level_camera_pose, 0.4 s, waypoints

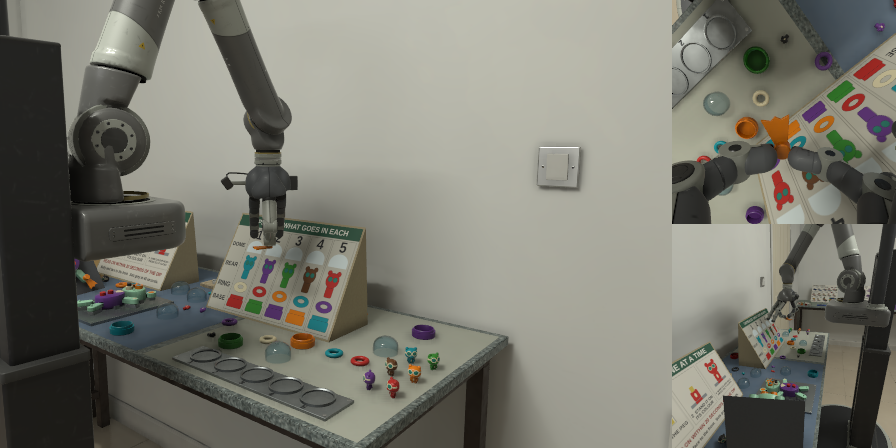R -150 226 1204, 0 100 2, -17 -2 99, 9, tips 0 -19 158, 30 110 168, 0 14 160, -30 111 168. Base. Camera 441, 0 15 99, 100 -1 0
R463557551500600502483498599009t500500500i500500500m500500500r500500500 B500500500

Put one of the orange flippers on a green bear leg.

R432561570499600502480498598000t500501499m500497499r500500499
